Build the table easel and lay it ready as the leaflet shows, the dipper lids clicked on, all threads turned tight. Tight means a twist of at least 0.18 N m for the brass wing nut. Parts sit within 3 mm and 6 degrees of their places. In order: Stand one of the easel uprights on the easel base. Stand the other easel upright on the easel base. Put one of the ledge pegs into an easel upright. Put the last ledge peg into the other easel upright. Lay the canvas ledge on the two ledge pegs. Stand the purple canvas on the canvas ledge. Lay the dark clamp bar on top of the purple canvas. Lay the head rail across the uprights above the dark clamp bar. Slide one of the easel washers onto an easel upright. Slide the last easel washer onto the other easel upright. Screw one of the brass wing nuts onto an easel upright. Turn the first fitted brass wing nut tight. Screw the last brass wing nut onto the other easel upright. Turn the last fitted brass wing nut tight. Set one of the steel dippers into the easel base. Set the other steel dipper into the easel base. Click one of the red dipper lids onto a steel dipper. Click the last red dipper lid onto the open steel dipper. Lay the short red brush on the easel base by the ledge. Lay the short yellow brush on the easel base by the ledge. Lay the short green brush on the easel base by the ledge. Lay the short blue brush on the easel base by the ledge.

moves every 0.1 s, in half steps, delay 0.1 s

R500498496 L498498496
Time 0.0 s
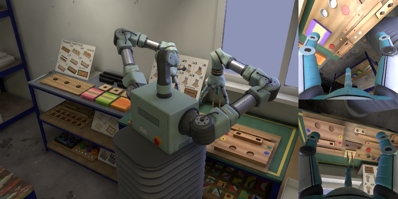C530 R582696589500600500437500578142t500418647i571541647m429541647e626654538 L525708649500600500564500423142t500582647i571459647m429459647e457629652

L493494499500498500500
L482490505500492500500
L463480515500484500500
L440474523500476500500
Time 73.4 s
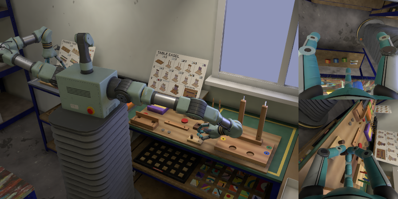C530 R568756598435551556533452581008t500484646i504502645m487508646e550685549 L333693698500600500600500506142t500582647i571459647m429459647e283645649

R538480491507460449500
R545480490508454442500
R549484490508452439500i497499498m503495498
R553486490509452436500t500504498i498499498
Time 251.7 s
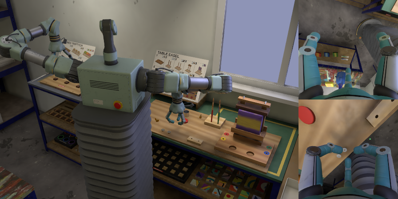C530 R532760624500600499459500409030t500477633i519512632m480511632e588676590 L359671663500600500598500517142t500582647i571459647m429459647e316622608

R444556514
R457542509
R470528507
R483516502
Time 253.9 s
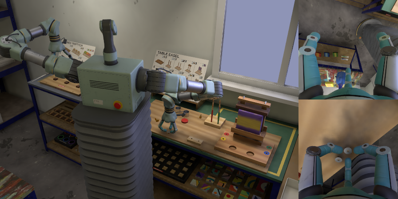C530 R524775626500600499461499408030t500477633i519512632m480511632e581688597 L359671663500600500598500517142t500582647i571459647m429459647e316622608

hold
hold
hold
Rt500504500i497498500m504498500
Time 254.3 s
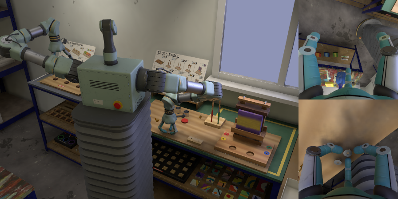C530 R524777626500600500461500408030t500477633i519512632m480511632e580688597 L359671663500600500598500517142t500582647i571459647m429459647e316622608

Rt500505500i496497500
Ri496497500m504498500
Rt500504500i496497500m504498500
Rt500504500i496497500m504498500
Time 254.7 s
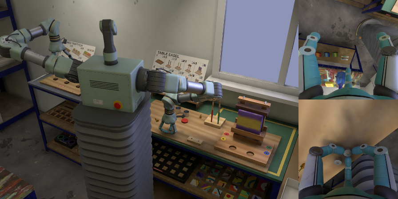C530 R524777626500600500461500408020t500482633i515509633m484509633e580688597 L359671663500600500598500517142t500582647i571459647m429459647e316622608

Rt500504500i496498500m504498500
Rt500500499i499500499m501500499
Rt500501498i496498497m503498497
Rt500502497i495497496m505497496
Rt500503499m504498498
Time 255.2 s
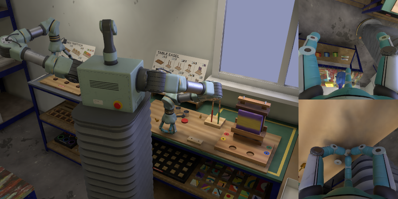C530 R524777626500600500461500408016t500484632i513508632m486508632e580688597 L359671663500600500598500517142t500582647i571459647m429459647e316622608

Rt500503499i496498498
hold
hold
R501498497
R501494497
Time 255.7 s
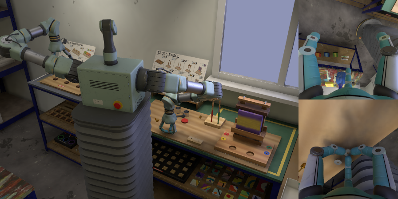C530 R524777626500600500461500408015t500484632i513508632m486508632e580688597 L359671663500600500598500517142t500582647i571459647m429459647e316622608

R501488497
R502478499
R502470499
R502464499
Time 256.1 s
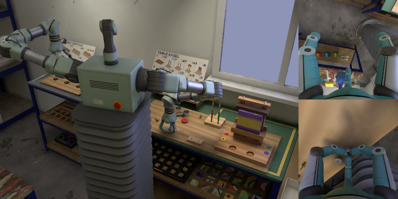C530 R524774626500600500462500408015t500484632i513508632m486508632e581687597 L359671663500600500598500517142t500582647i571459647m429459647e316622608

R501466497
R501472497
R501482497
hold
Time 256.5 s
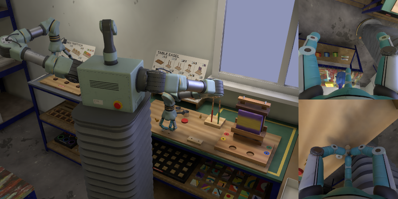C530 R524770626500600500461500408015t500484632i513508632m486508632e582684597 L359671663500600500598500517142t500582647i571459647m429459647e316622608

hold
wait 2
R511490499
R523480497500502500500
R543462495i496497498
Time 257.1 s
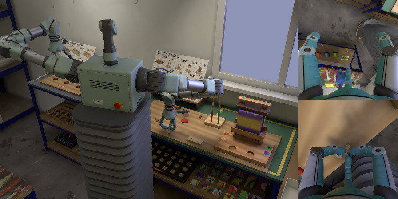C530 R524769626500600500461500408015t500484632i513508632m486508632e583683596 L359671663500600500598500517142t500582647i571459647m429459647e316622608

R562446492500504500500
R584428492500504500500e543428436
R598414489500506500500e547414421
R609402488e542414408
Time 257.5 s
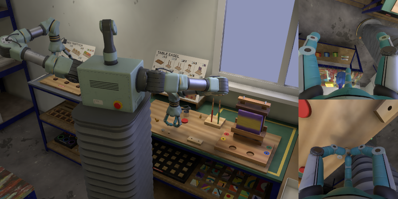C530 R535760625500600500460500409015t500484632i513507633m486508632e589673586 L359671663500600500598500517142t500582647i571459647m429459647e316622608

R611398484500506500500e537420394
R615396482e528428390
R614394480500506500500
R616394479
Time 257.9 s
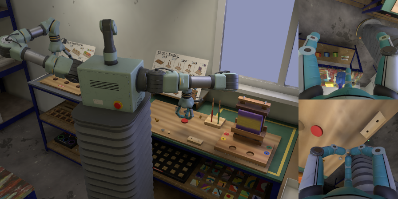C530 R553744623500600500457500410015t500484632i513507633m487508632e595660568 L359671663500600500598500517142t500582647i571459647m429459647e316622608

R614396476499506498500
R616398475499506498500
R615400473
R617400472500506500500
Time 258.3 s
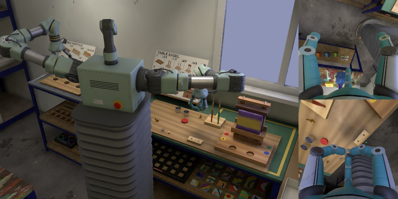C530 R572727619500600500454500411015t500484632i513507633m487508632e595654552 L359671663500600500598500517142t500582647i571459647m429459647e316622608

R619404469500506500500
R622408465500506500500i496496496m503497498
R623414462499506498500
R623422460499506498500
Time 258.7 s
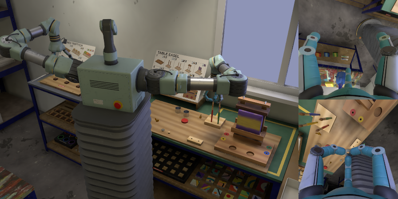C530 R592712614499600500451500413015t500484632i513507632m486507632e593653543 L359671663500600500598500517142t500582647i571459647m429459647e316622608

R622432456499506498500
R613446456500506500500
R598460459500506500500
R577474466
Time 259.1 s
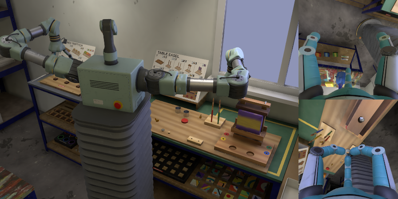C530 R611701607499600500448500415015t500483633i513507632m486507632e593652540 L359671663500600500598500517142t500582647i571459647m429459647e316622608

R555484476499504498500
R531492486
hold
Ri497497498m504499498
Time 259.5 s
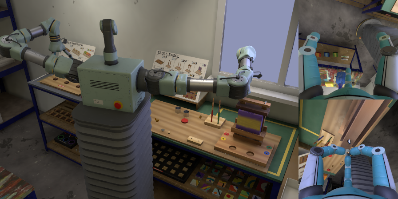C530 R620699604499600500446500416015t500483633i513507632m486507632e593652540 L360671663500600500598500517142t500582647i571459647m429459647e316622608

hold
hold
hold
hold
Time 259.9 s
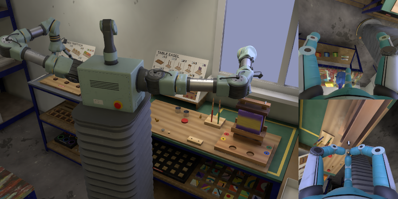C530 R620699603500600500446500416015t500484633i513507632m487507632e593652540 L359671663500600500598500517142t500582647i571459647m429459647e316622608

hold
hold
R496496497
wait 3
R502498499m503498498
R504498498
R508500498
R512500496
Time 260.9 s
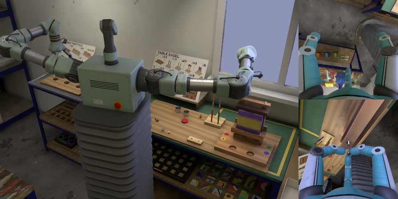C530 R621699603500600500446500416015t500483633i513507632m487507632e593652540 L359671663500600500598500517142t500582647i571459647m429459647e316622608

R515502494
R517502493
R513500495
R509500495
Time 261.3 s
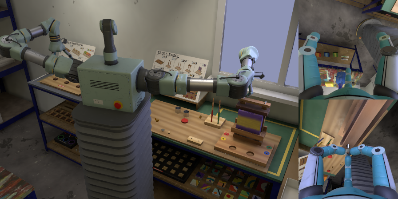C530 R623700603500600500446500416015t500483633i513507632m487507632e593652541 L359671663500600500598500517142t500582647i571459647m429459647e316622608

hold
R501498497
hold
hold
hold
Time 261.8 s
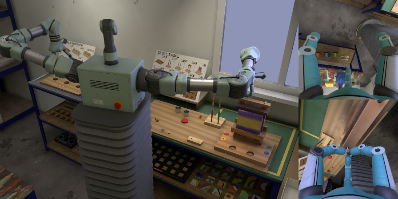C530 R624700603500600500446500416015t500483633i513507632m487507632e593652541 L359671663500600500598500517142t500582647i571459647m429459647e316622608

R501498497502500499500
R501502497
R498504496
R498506496
R498508496t500503498m502498499
R499510498
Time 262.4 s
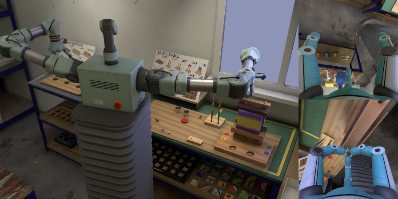C530 R625701603500600501446501416015t500483633i513507632m487507632e593652540 L359671663500600500598500517142t500582647i571459647m429459647e316622608

R499510498
R497510499
R497510499
hold
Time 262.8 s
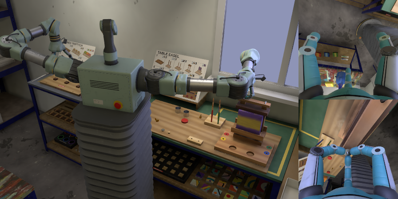C530 R625703603500600501446501416015t500483633i513507632m487507632e593652540 L359671663500600500598500517142t500582647i571459647m429459647e316622608

R499502498
hold
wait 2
Rt500502498i497498498
Rt500501500i499499500m501499500
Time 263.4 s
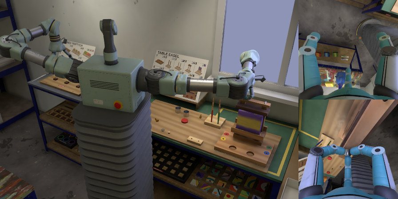C530 R625704603500600501446501416015t500483633i513507632m487507632e593652540 L359671663500600500598500517142t500582647i571459647m429459647e316622608

Rt500499500i501500500m499500500
Rt500498500i502501500m498501500
Rt500496500i503502500m496502500
Rt500495500i505503500m495503500
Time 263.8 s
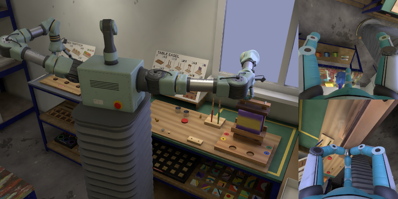C530 R625704603500600501446501416017t500482633i514507632m485507632e593652540 L359671663500600500598500517142t500582647i571459647m429459647e316622608

Rt500496500i505504500m495503500
Ri504503500m497503500
hold
hold
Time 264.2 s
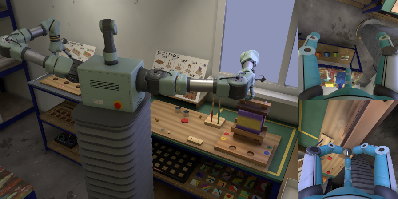C530 R625704603500600501446501416029t500477633i519511632m480511632e593652540 L359671663500600500598500517142t500582647i571459647m429459647e316622608

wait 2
R499490498
R496482497
R493472499500496500500
R485466501500492500500
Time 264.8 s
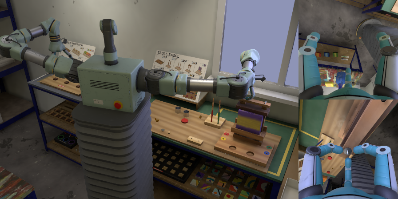C530 R624702603500600501446501416030t500477633i520511632m480511632e593652540 L359671663500600500598500517142t500582647i571459647m429459647e316622608

R465464507500486500500
R443468512500480500500
R413484519500472500500
R390504524500466500500
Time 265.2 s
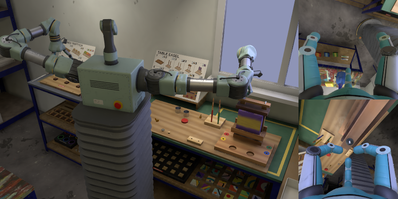C530 R617697605500600501455501411030t500477633i520511632m480511632e593652539 L360671663500600500598500517142t500582647i571459647m429459647e316622608

R374530528500464500500
R366552533498464501500
R363570532498466501500
R363584532499470503500
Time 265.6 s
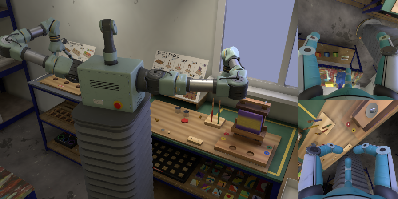C530 R596704610501600500474500403030t500477633i520511632m480511632e593652541 L359671662500600500598500517142t500582647i571459647m429459647e316622608

R366592530501472502500
R371596530501474502500e509504556 Le502500504
R373596529501476502500e509504572
R373596529501476502500
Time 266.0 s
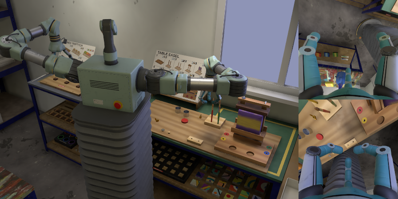C530 R575720616501600500489500401030t500477633i520511632m480512632e594654549 L359671663500600500598500517142t500582647i571459647m429459647e316622608

R374598528501476502500
R374602526501476502500
R374602528502478504500
R374602528502478504500
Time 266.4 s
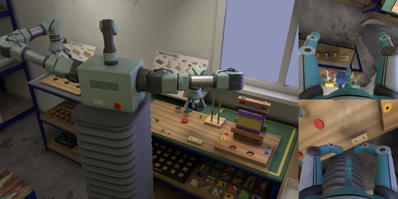C530 R555737621501600499502499400030t500477633i520511632m480512632e595658568 L359671663500600500598500517142t500582647i571459647m429459647e316622608

R373600529502476504500
R373598529501476502500e455574641
R373596529501476502500e441578640
R376592527503476501500
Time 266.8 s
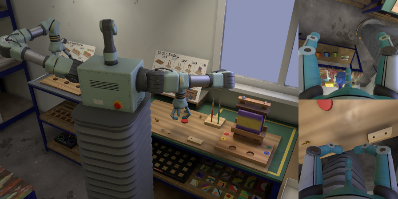C530 R534754627500600499516499401030t500477633i520511632m480512632e589670590 L359671663500600500598500517142t500582647i571459647m429459647e316622608

R388582523503478501500
R402568520503480501500
R427552516500486500500
R448536509500490500500
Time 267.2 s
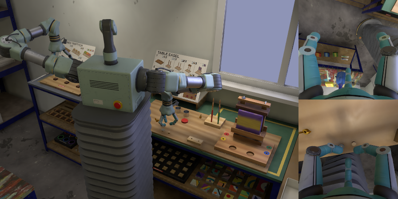C530 R517766631500600500527500404030t500477633i520511632m480512632e578681606 L359671663500600500598500517142t500582647i571459647m429459647e316622608

R471520504500494500500
hold
hold
hold
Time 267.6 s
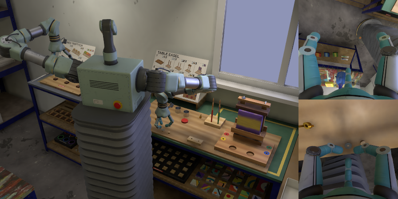C530 R514769632500600500530500404030t500477633i520511632m480512632e575684610 L359671663500600500598500517142t500582647i571459647m429459647e316622608

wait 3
R504498498
hold
hold
R503498496
hold
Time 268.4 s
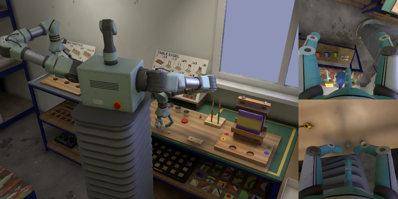C530 R514769632500600500530500404030t500477633i520511632m480512632e575684609 L359671663500600500598500517142t500582647i571459647m429459647e316622608

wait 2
R501504497
R502512499
R500522500
R500530500
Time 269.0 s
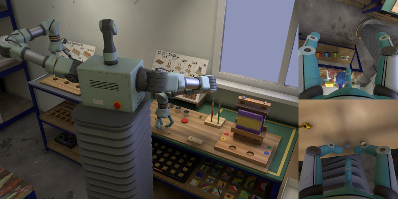C530 R514771632500600500530500405030t500477633i520511632m480512632e575685609 L359671663500600500598500517142t500582647i571459647m429459647e316622608

R500532500
R502530499
R502520499
R502512499
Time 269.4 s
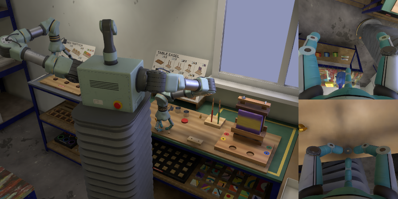C530 R514776632500600499530499404030t500477633i520511632m480512632e574688609 L359671663500600500598500517142t500582647i571459647m429459647e316622608

hold
R501502497
hold
Rt500505500i496498500m503498500
Rt500506500m504498500
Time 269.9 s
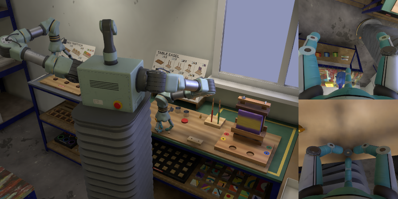C530 R514777632500600500530500405029t500477633i520511632m480511632e573689609 L359671663500600500598500517142t500582647i571459647m429459647e316622608

Rt500505500i496498500m504498500
Rt500504500i496498500m504498500
Rt500503500i496498500m504498500
Rt500504500i496498500m504497500
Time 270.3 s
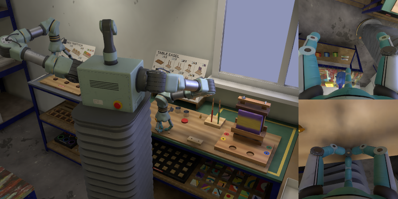C530 R514777632500600500530500405018t500484633i515509633m485509632e573689609 L359671663500600500598500517142t500582647i571459647m429459647e316622608

Rt500500499i499500499m500499499
Rt500501498i496498497m503498497
Rt500502498i495497496m504498497
hold
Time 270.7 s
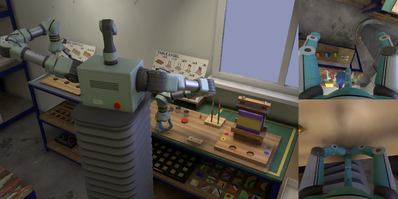C530 R514777632500600500530500404015t500485632i514508632m486507632e573689609 L359671663500600500598500517142t500582647i571459647m429459647e316622608

Ri496498498m504499498
hold
hold
R501496497i496497498
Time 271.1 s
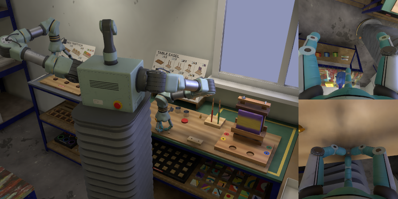C530 R514777632500600500530500404015t500485632i514508632m486508632e573689609 L359671663500600500598500517142t500582647i571459647m429459647e316622608

R501494497
R501486497
R502480499
R502470499
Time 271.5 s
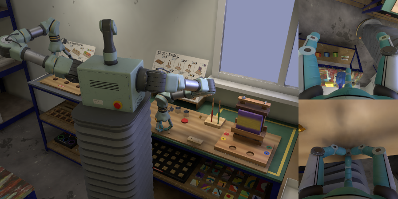C530 R514776632500600500530500404015t500485632i514508633m486508632e574688609 L359671663500600500598500517142t500582647i571459647m429459647e316622608

R501464497
R501466497
R503472496
hold
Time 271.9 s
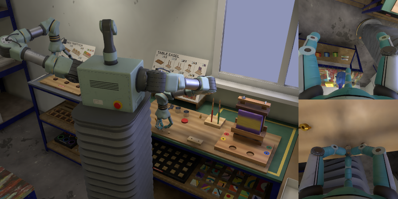C530 R514771632500600500530500404015t500485632i514508633m486508632e575685609 L359671663500600500598500517142t500582647i571459647m429459647e316622608

R501490497
hold
hold
hold
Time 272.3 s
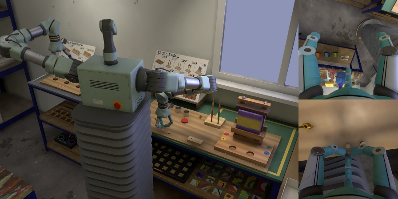C530 R514769632500600500530500404015t500485632i514508633m486508632e575684609 L359671663500600500598500517142t500582647i571459647m429459647e316622608

R511490499
R525478500
R546460501
R565444499502502499500
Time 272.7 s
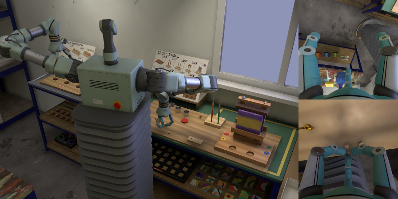C530 R517767632500600500530500405015t500485632i514508633m486508632e577682607 L359671663500600500598500517142t500582647i571459647m429459647e316622608

R588424496e557424441
R605410494502504499500e563412422
R617400490e562408404
R620396484e556410391
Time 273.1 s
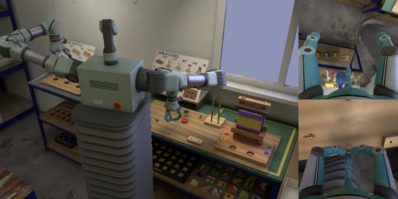C530 R533753632501600501528501404015t500485632i514508633m486508632e587669595 L359671663500600500598500517142t500582647i571459647m429459647e316622608

R623394480500502500500
R623394476
R624394473499504498500i495497496m503500499
R624396469
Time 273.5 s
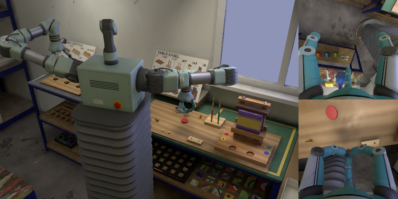C530 R553736628500600501527501404015t500485632i514508632m486508632e594656575 L359671663500600500598500517142t500582647i571459647m429459647e316622608

R624398466
R624400461500502500500
R626402460502502499500
R627404458501502497500
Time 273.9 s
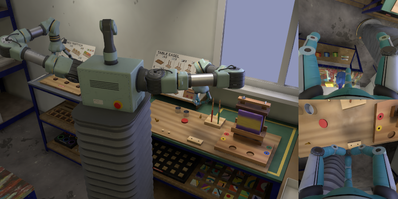C530 R573720622501600501525501403015t500485632i514508632m486508632e595651556 L359671663500600500598500517142t500582647i571459647m429459647e316622608

R630406454501502497500
R630410451499502498500
R631414449499502498500
R631420444499502498500
